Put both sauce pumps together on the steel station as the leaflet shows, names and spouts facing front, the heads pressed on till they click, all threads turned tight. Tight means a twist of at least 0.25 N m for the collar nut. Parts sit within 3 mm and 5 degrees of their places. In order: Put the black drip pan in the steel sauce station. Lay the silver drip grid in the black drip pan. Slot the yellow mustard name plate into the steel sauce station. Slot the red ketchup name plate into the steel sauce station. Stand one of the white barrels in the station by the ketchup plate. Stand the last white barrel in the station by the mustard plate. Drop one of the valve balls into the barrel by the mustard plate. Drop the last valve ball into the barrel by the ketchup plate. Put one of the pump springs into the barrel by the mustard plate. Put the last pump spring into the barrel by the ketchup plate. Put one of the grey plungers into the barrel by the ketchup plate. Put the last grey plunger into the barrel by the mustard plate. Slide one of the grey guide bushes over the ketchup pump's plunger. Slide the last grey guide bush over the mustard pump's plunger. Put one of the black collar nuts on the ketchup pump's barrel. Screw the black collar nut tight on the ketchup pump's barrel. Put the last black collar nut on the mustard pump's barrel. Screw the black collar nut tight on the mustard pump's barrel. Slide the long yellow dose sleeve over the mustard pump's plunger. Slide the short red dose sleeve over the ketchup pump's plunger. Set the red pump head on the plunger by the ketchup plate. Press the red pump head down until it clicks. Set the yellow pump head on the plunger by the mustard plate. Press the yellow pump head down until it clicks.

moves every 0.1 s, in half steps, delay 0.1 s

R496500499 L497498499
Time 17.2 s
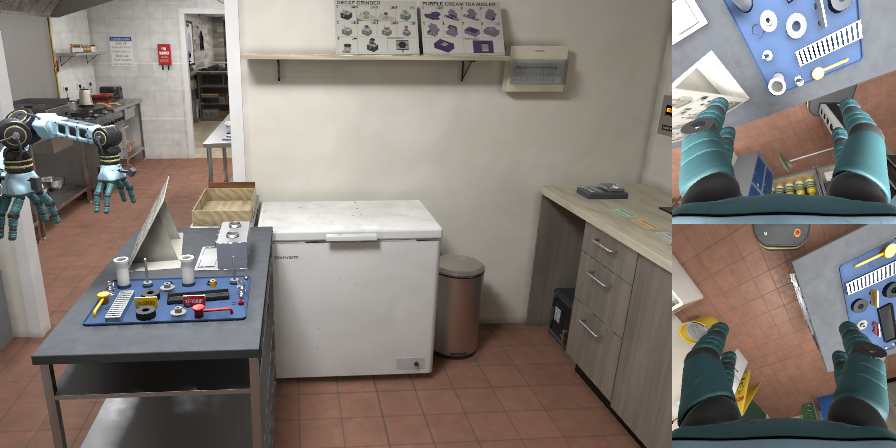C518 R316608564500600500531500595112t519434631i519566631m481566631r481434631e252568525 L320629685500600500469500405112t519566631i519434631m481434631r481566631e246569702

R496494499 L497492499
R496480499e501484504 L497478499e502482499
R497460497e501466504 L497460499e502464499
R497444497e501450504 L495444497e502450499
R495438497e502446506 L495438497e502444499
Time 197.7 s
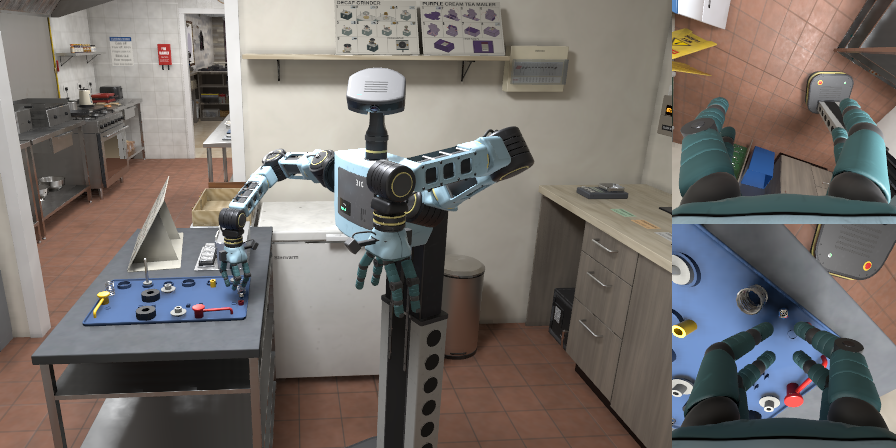C518 R419691666500600500569500428020t519482631i519518631m481518631r481482631e450605729 L525615488500600500450500586112t519566631i519434631m481434631r481566631e588556531

R503550503
R503538503
R501528502
R503516501
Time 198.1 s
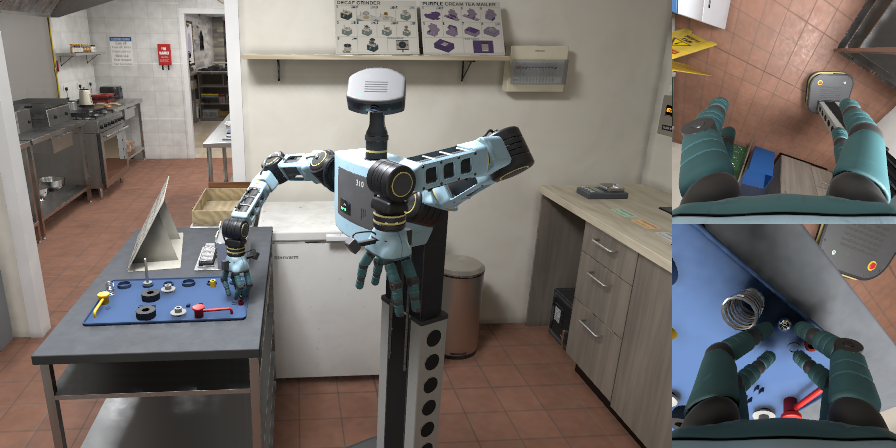C518 R419700666498600497572500430020t519482631i519518631m481518631r481482631e450607728 L525615488500600500450500586112t519566631i519434631m481434631r481566631e588556531

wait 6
Ri500501499
hold
hold
R501506502
R501510502
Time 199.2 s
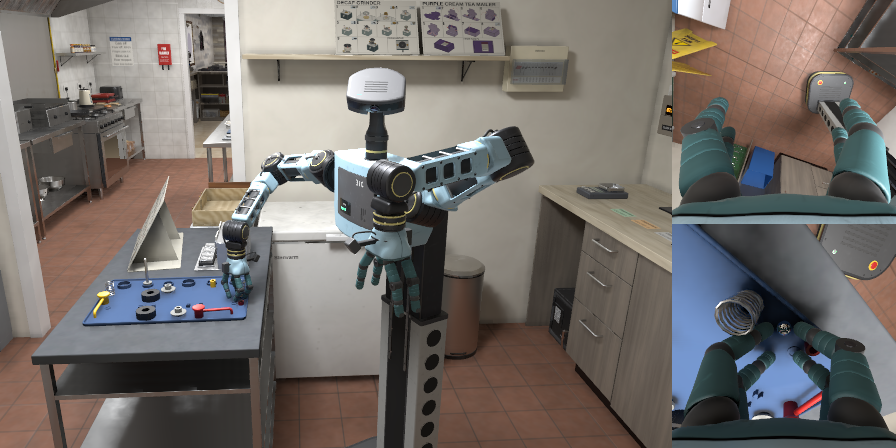C518 R420701666497600497572500430020t519482631i519518630m481518631r481482631e450608728 L525615488500600500450500586112t519566631i519434631m481434631r481566631e588556531

Ri500502501
R503506501
hold
hold
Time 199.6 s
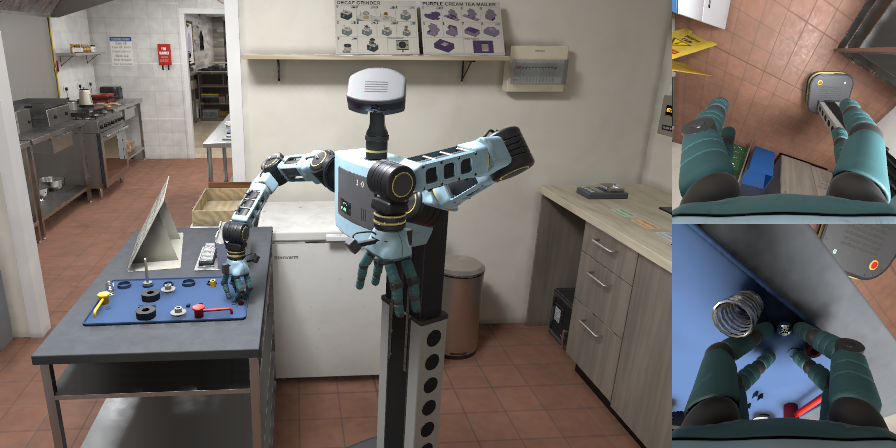C518 R419702666497600497572500430019t519482631i519517630m481518630r481482631e450609727 L525615488500600500450500586112t519566631i519434631m481434631r481566631e588556531

Rt500504500i500498501m500497500r500504500
Ri500497501m500497501
Ri500497501r500505501
Rt500504500i500496500m500497500r500505500
Rt500499500i500499500m500496500r500505500
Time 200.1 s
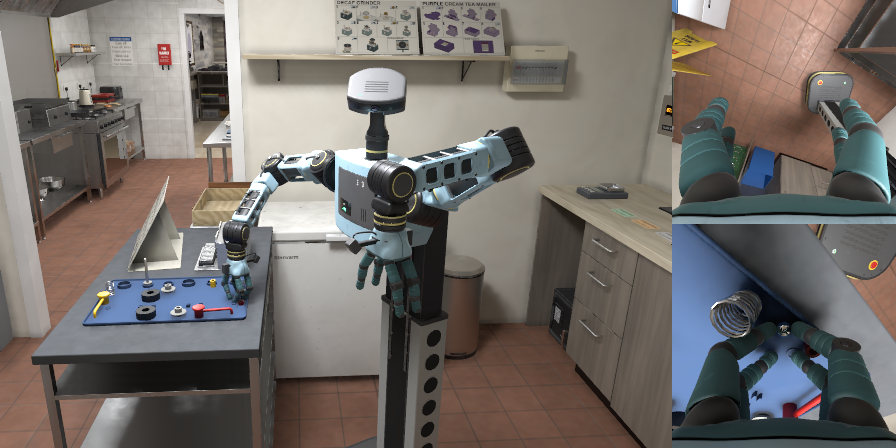C518 R420702666497600497572500430014t519485631i519515631m481516631r481486631e450609727 L525615488500600500450500586112t519566631i519434631m481434631r481566631e588556531

Ri500500499m500496500r500506499
Rm500496500r500505500
Rm500496500r500505500
Rr500504500
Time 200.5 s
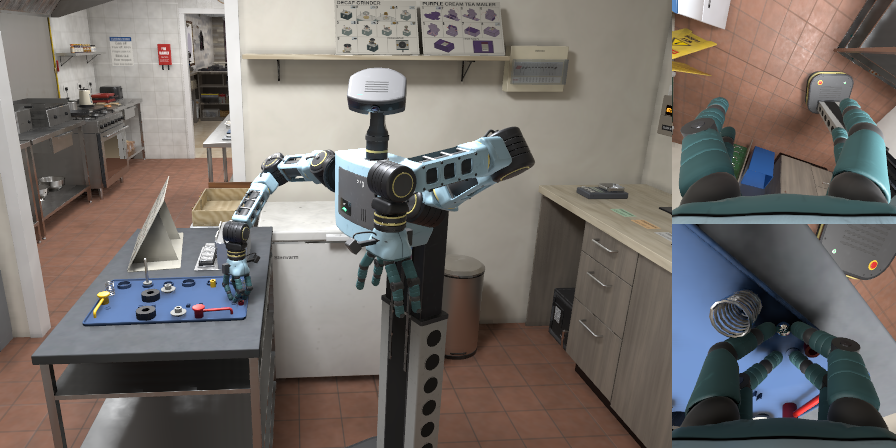C518 R420702666497600497572500430015t519484631i519515631m481514631r481492631e450609727 L525615488500600500450500586112t519566631i519434631m481434631r481566631e588556531

Ri500501500m500496500
Rt500501500i500498500m500499500r500502499
Rt500502500i500497500m500499500r500502499
hold
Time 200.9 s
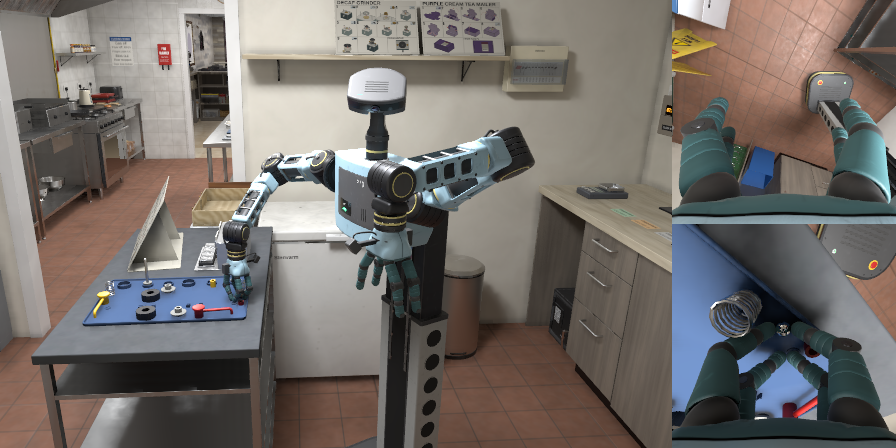C518 R420702666497600497572500430015t519484631i519515631m481511630r481495631e450609727 L525615488500600500450500586112t519566631i519434631m481434631r481566631e588556531

Ri500497499m500498499r500502499
hold
Rm500498500
Rt500502499
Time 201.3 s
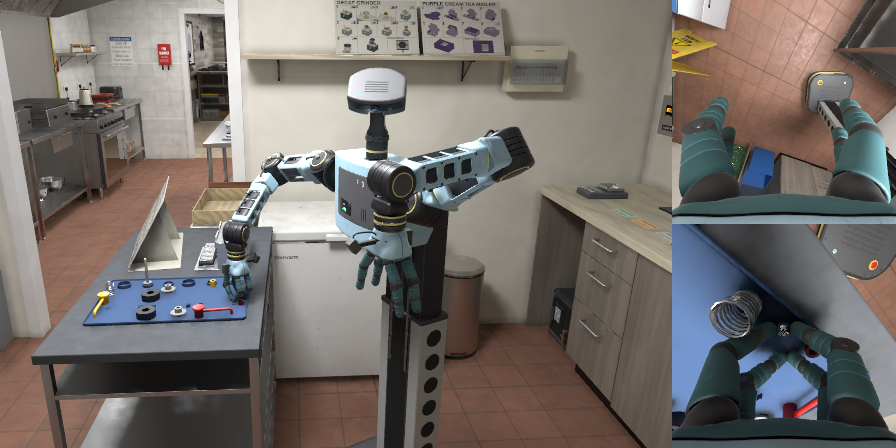C518 R420702666497600497572500430013t519485631i519514631m481511630r481496630e450609727 L525615488500600500450500586112t519566631i519434631m481434631r481566631e588556531

hold
hold
R499470504
R500436506
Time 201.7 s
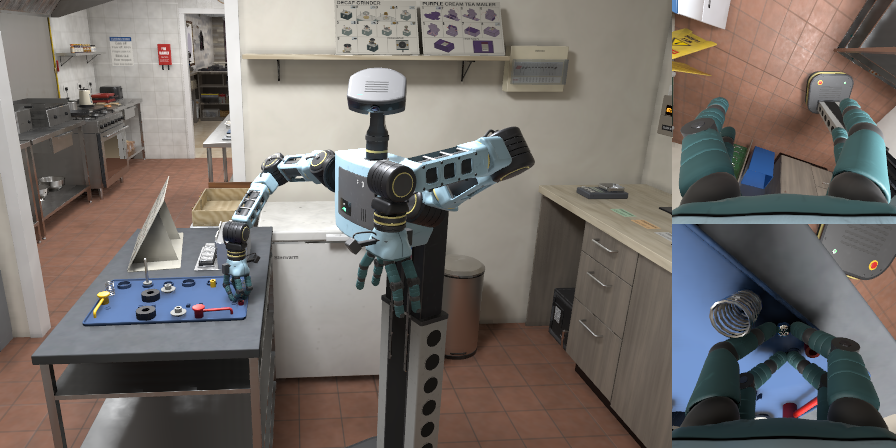C518 R420702666497600497572500430013t519485631i519514631m481511630r481496630e450609727 L525615488500600500450500586112t519566631i519434631m481434631r481566631e588556531

R497400516
R494384533500502500500
R490394566
R482412594501504497500
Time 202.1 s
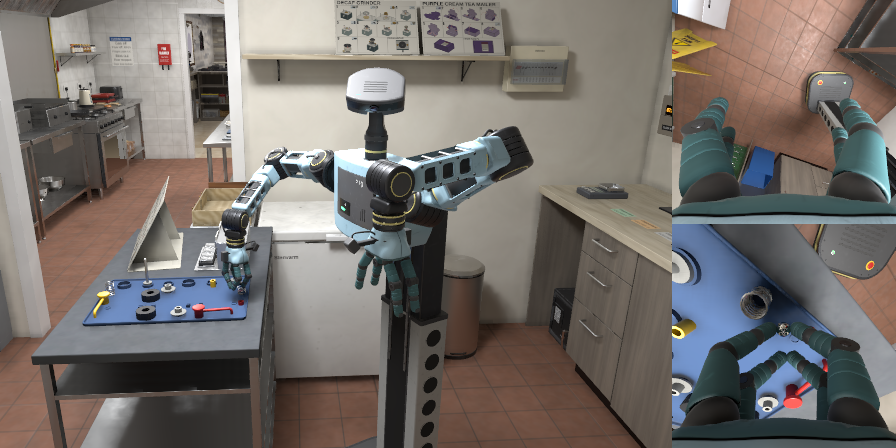C518 R419689668497600497571500430013t519485630i519514631m481510631r481496630e453602731 L525615488500600500450500586112t519566631i519434631m481434631r481566631e588556531

R476430617501504497500e573444546
R473440626501506497500e572450536
R473450631e570456530
R474460634502506499500e564462524
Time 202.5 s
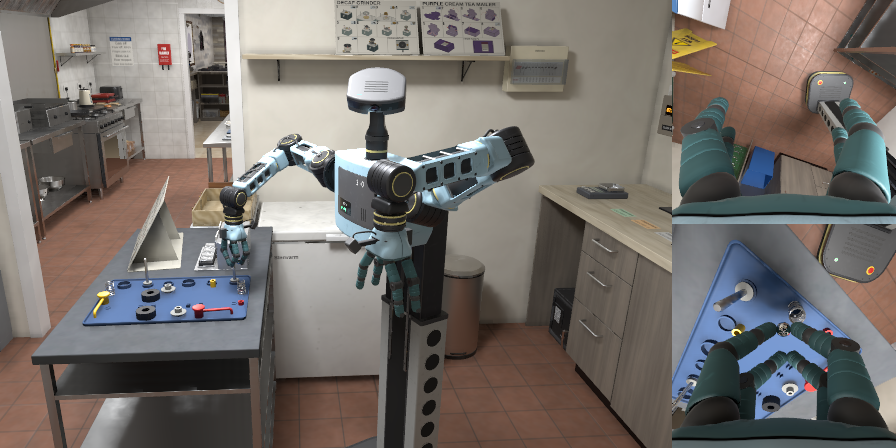C518 R415676684498600498570500429013t519485630i519514631m481510631r481496630e464592738 L525615488500600500450500586112t519566631i519434631m481434631r481566631e588556531

R472468637502506499500
R472474637502506499500
R472478637502506499500
R472480637502506499500
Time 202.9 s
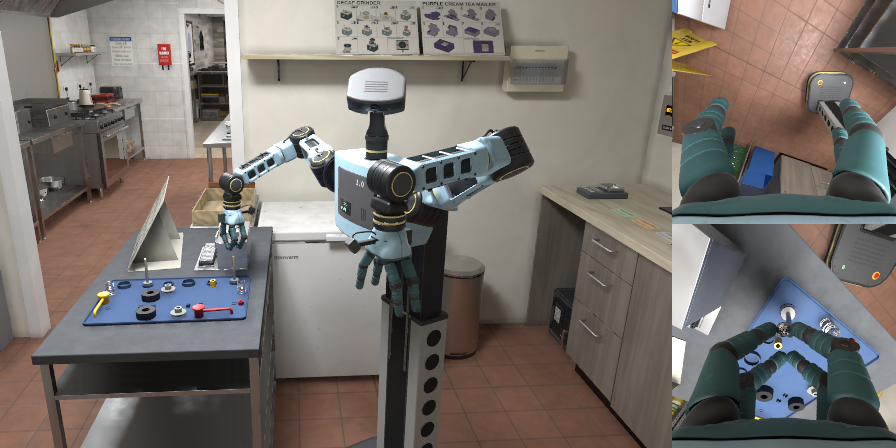C518 R411671706498600498568499426013t519485630i519514631m481510631r481496630e474587742 L525615488500600500450500586112t519566631i519434631m481434631r481566631e588556531

R473480639502506499500
R473480639502506499500
R473480639502506499500
R471480638504506501500
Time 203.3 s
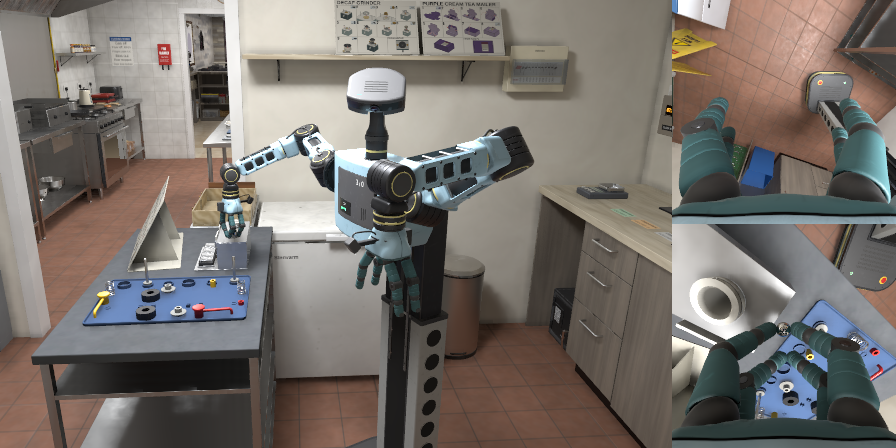C518 R406667728499600498565499424013t519485630i519514631m481510631r481496630e477585742 L525615488500600500450500586112t519566631i519434631m481434631r481566631e588556531

R471480638504506501500
R471480638504506501500
R472482637504506499500
R473486633504506499500
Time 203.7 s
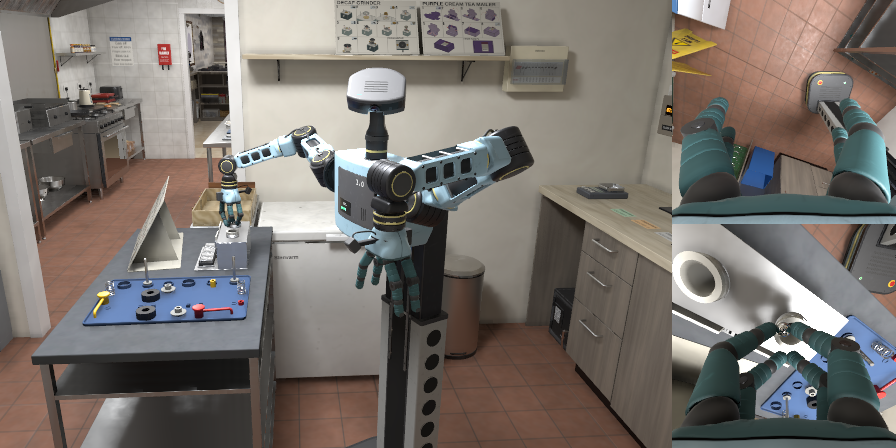C518 R401664751500600498563499422013t519485630i519514631m481510631r481496630e474587742 L525615488500600500450500586112t519566631i519434631m481434631r481566631e588556531

R478504610
R486524580503504501500
R491528545
hold
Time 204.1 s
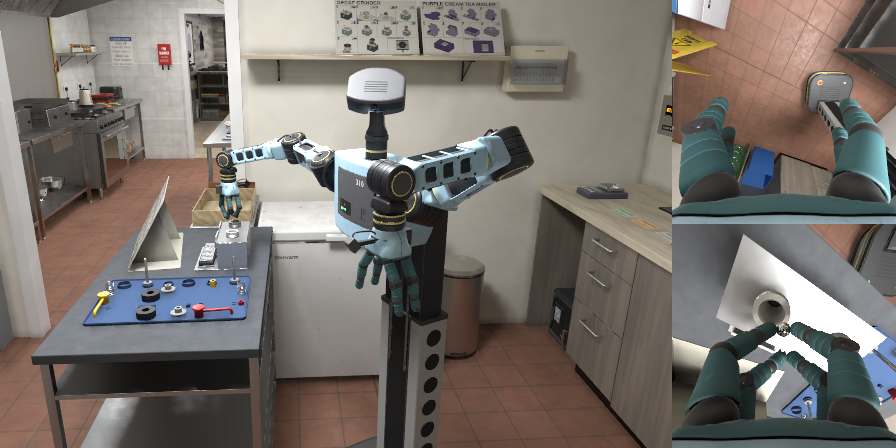C518 R397664770500600498561498420013t519485630i519514631m481510631r481496630e465593739 L525615488500600500450500586112t519566631i519434631m481434631r481566631e588556531

R500506506
hold
R504498499502500499500
hold
